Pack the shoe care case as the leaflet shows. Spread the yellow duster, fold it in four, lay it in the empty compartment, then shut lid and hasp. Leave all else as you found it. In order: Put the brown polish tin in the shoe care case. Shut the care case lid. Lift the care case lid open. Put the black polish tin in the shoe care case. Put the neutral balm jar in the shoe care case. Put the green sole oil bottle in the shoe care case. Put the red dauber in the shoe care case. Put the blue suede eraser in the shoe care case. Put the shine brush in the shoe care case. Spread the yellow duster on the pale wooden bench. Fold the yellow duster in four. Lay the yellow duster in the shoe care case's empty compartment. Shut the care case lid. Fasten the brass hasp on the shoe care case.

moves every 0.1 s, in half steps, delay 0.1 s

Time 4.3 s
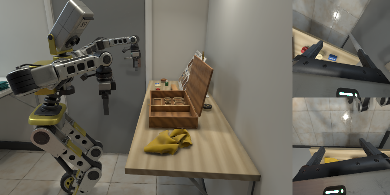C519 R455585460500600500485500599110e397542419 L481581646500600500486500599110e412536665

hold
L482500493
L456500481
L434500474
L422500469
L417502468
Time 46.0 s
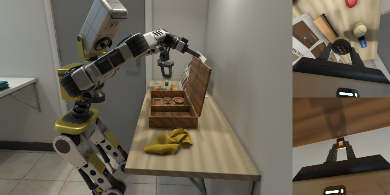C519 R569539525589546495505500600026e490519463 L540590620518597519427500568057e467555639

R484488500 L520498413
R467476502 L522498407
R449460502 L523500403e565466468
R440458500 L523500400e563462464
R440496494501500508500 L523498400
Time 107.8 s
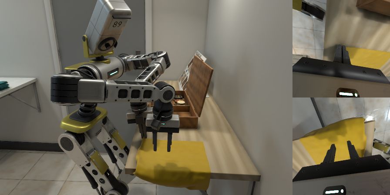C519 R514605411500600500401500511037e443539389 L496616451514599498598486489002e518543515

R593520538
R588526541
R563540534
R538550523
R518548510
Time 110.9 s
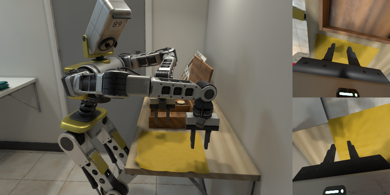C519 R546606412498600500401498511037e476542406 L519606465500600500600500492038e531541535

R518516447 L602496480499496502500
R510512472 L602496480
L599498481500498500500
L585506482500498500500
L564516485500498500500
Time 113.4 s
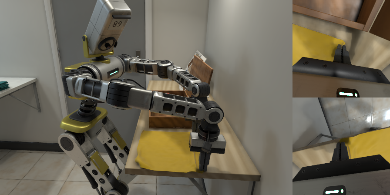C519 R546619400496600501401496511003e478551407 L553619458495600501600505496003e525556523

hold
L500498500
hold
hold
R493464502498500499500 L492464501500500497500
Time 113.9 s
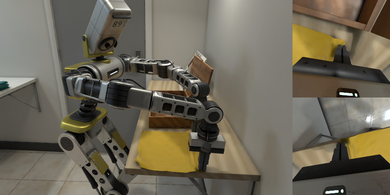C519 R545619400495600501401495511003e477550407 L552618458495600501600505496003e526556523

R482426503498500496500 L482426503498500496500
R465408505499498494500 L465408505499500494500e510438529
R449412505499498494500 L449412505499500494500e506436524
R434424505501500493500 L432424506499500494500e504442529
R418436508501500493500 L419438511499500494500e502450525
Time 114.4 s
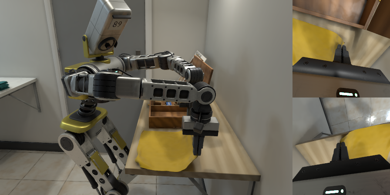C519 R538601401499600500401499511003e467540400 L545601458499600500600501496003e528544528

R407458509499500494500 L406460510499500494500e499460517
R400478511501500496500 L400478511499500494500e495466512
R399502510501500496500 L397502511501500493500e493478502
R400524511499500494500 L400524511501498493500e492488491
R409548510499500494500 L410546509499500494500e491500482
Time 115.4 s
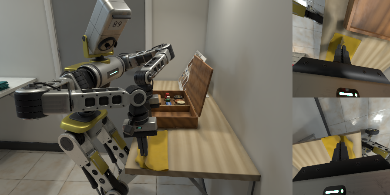C519 R494608406512599499401512511003e419548385 L501608463512599498599488496003e525536527

R486534501 L486534501
R482516500500500503515 L483514502502500504506
R475506502501500508500 L475506502501500508500
R468504504501500511500 L469506503500500510500
R465504505501500511500 L463504503501500511500
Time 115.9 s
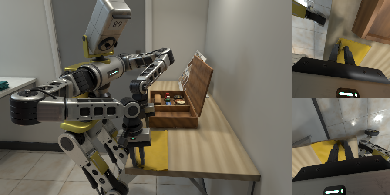C519 R489616406511599499401511511020e415551385 L495616464511599499599489496020e525541524

R463500503501500511506 L463500503501500511506
R472486503 L472486503
R485472506 L482470503e496478502
R500460518500494500500 L492448504e496468507
R513456534502486501506 L502430507502502501505e500464516
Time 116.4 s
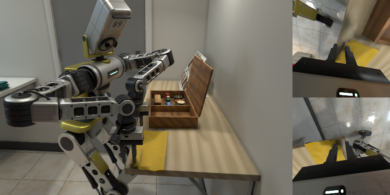C519 R481614408504600499401504511026e411553386 L487614465504600499600496496026e524540523

R525468554500462503500e552460496 L514426524
R532482571499436504505e577456498 L521432543500500500514
R538490586497426503500e593456504 L530452567500500503500
R542496597500424503503e606458513 L538472583500500503512
R545496599500424503500e613460523 L541488588
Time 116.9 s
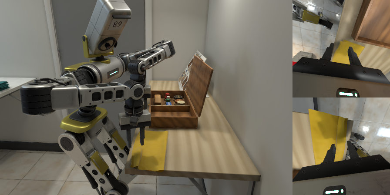C519 R488606424501600500405501468037e427543386 L491596474503600499600497495045e528531535

R543496598497426503500e617464537 L541496591502500501511
R543496598496426502500 L543498593502500504500
R545496597497426503500 L543498593502500504512
R540498590497426503500 L541496591
R536502579496428502500 L543496590502500501500
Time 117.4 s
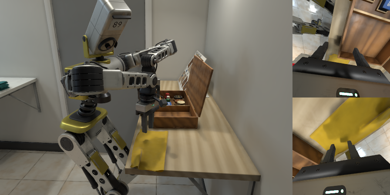C519 R501605451499600497450497413040e459534396 L503594500501600499600499496080e534533565

R530510564497448500500 L543498590e481512611
R523518548500472500500 L541498591
R512512526501488498500 L541496591
R504504508 L543496590
L543498590
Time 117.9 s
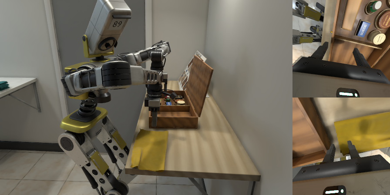C519 R508608467499600494489494401040e475535408 L515593525500600499600500496080e528538596

L543498590
L543498590
L544500588
L537510575
L527516556
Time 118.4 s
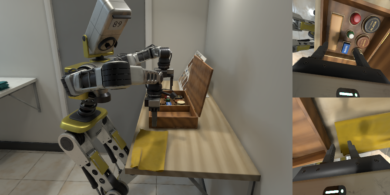C519 R508608467500600495489495401040e475535408 L526593547500600499600500496080e511547620

L514512530
L505504509
hold
hold
R496520499499506502497
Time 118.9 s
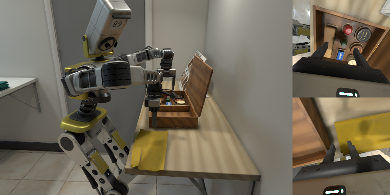C519 R508608466500600495489495401040e475535408 L530595557500600500600500496080e506550624

R493542496499512502500
R494546495500510500500e507516504
R497538497
R497528500
R500518500500500500490
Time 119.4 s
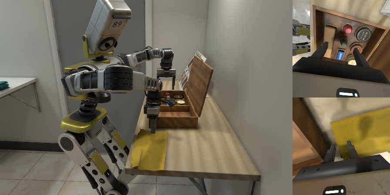C519 R507617466499600494483494402037e476538408 L530595557500600500600500496080e506550624

R501508496497500500500
R499502492496500502490
R499502489496500502500
R497502487494500501492
R497502487
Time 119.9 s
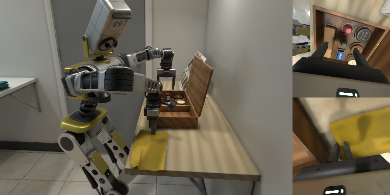C519 R506619464498600492483492402010e477539408 L530595557500600500600500496080e506550624

R498504490500500500495
R498504490500500500495
R498506490
R498502493
R498500496
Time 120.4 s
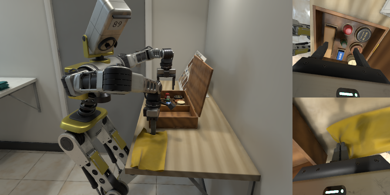C519 R506618462499600491483491402002e475539407 L530595557500600500600500496080e506550624

hold
R498500499
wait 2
R500502503504500501500
R502504507508500499500
R502506510508500499500
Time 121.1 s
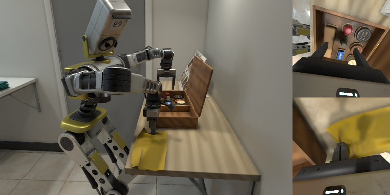C519 R506618462498600493483493402002e475539406 L530595557500600500600500496080e506550624

R501506514506500499500
R503504515
R501504514503500500512
R502500510
R501492506500500500512
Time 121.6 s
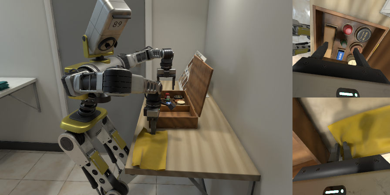C519 R506619465499600497482496402015e475540407 L530595557500600500600500496080e506550624

R500482503
R500474500500500500512
R499464494
R499460492
R499474494
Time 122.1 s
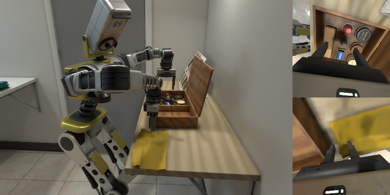C519 R506612465499600497482496402038e474537406 L530595557500600500600500496080e506550624

hold
hold
hold
R505516504498500499500
R509532505497500500500
R507538504
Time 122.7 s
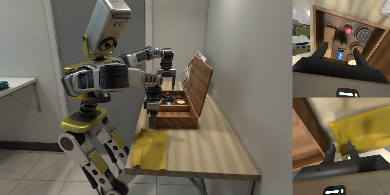C519 R507611465499600496482496402038e474536406 L530595557500600500600500496080e506550624

R504534501
R503524500e506504505
R500514500e505500507
R500506500
hold
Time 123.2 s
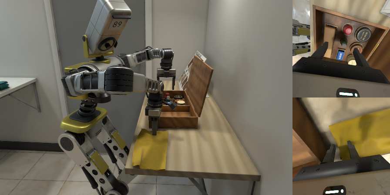C519 R508619465499600495482495402038e476539408 L530595557500600500600500496080e506550624

R500502500
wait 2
R500504500
R500504500500500500491
R499504494497500500500
R498504490497500500490
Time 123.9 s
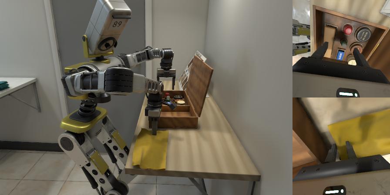C519 R508619465499600495483495402029e476540408 L530595557500600500600500496080e506550624

R497504487494500501500
R497504487494500501490
R499504486496500502500
R499506486499500502495
R497506487500500500495
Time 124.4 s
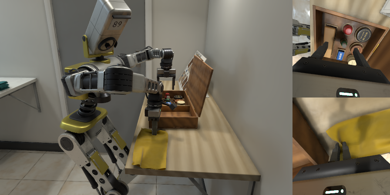C519 R508619463499600492483492402004e476539408 L530595557500600500600500496080e506550624

R496506489
R498502490
R498500493
hold
R500500500
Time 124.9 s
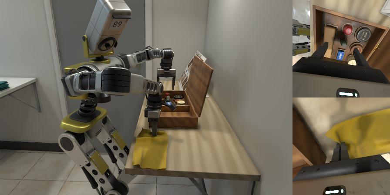C519 R507619461499600492483492402004e474539406 L530595557500600500600500496080e506550624

hold
R500500500
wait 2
R499468492504500501500
R497434482508500499500
R494420466510500498500
R491424451508500499500
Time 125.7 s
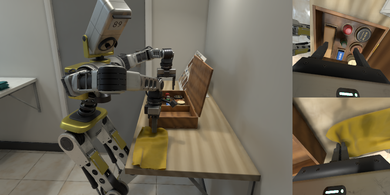C519 R507614459499600494483494402004e470536403 L530595557500600500600500496080e506550624

R489434434508500499500
R486448423508500499500
R485464415508500499500
R486480408508500499500e419518467
R484498406508500499500e422524472
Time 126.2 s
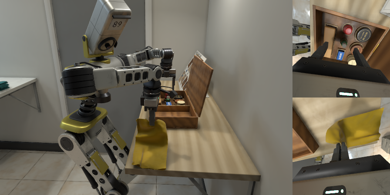C519 R503595440501600504483504402004e448536391 L530595557500600500600500496080e506550624

R484514406507500498500e430530478
R486534413507500498500
R487548422508500499500
R488558439507500501500
R492562457506500499500
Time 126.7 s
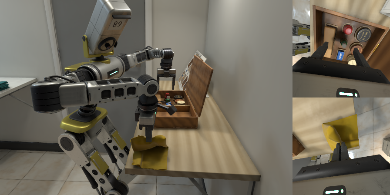C519 R499601416502599512483512402004e430544386 L530595557500600500600500496080e506550624

R497560472504500498500
R498552480504500498511
R497534485
R497516482497502500511
R496506473490500502500
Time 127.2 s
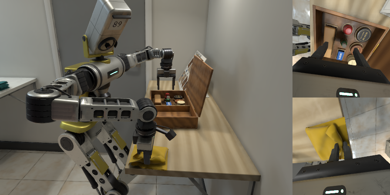C519 R498615408503599517483517403015e426550385 L530595557500600500600500496080e506550624

R494504464487500503500
R495504459486500501500
R493500461489500501506
R494486469492500501500
R497470482
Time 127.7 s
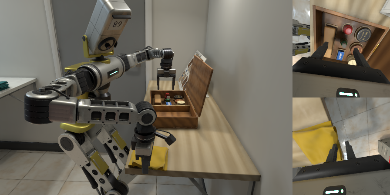C519 R496616398501600507483507402026e425550385 L530595557500600500600500496080e506550624

R500456503e499484502
R504450524500500500517
R508460553496500502500
R510476576493500502508
R512486585493500502500
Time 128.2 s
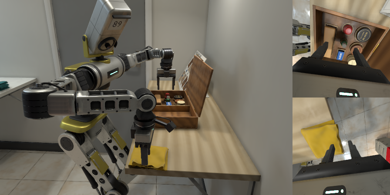C519 R496606400501600504483505402043e426547385 L530595557500600500600500496080e506550624

R511490587493500502500
R510494589492500501500e561472514
R510498586492500501500e563468518
R508506569493500502500
R505516548496500502500
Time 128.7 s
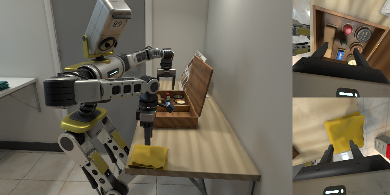C519 R500603426500600495483495402051e441540388 L530595557500600500600500496080e506550624

R502512525
hold
R502500501
hold
hold
hold
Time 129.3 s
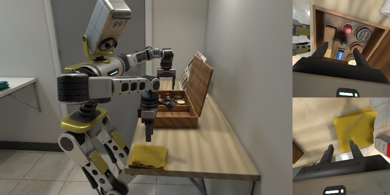C519 R501605433499600493483493402051e447539390 L530595557500600500600500496080e506550624

R505526497
R511552496
R508558496
R504550498
R503534500
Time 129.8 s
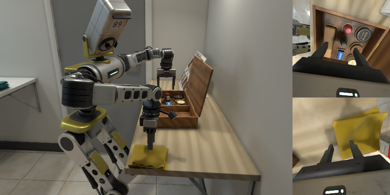C519 R502615432498600493483493402051e449543390 L530595557500600500600500496080e506550624

R501518498498500499487
R499506494497498500500
R497504487496500502488
R497504482493500502500
R496504483492500501490
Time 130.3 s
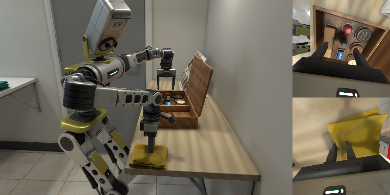C519 R502619431498600492483492402026e450545390 L530595557500600500600500496080e506550624

R497504482492500501490
R497504485494500501492
R496506483496500502492
R496506483499500502492
R498504490499500502495
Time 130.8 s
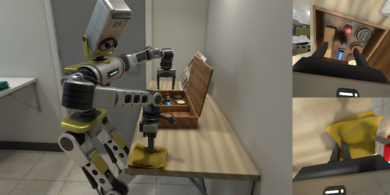C519 R502619427498599486483486402011e450544390 L530595557500600500600500496080e506550624

R499502494499500502495
R500500497
hold
R498502499
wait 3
R498470490503486500500
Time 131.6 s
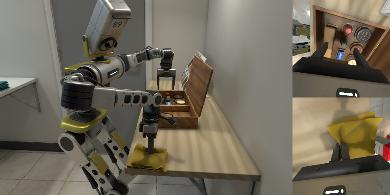C519 R502618426497599486484486402006e449544390 L530595557500600500600500496080e506550624

R496440483506472499500e462478492
R497426487506466499500e465474495
R503424497503464500500e476476498
R508418509498462499500e492474504
R511410522497464497500e502464510
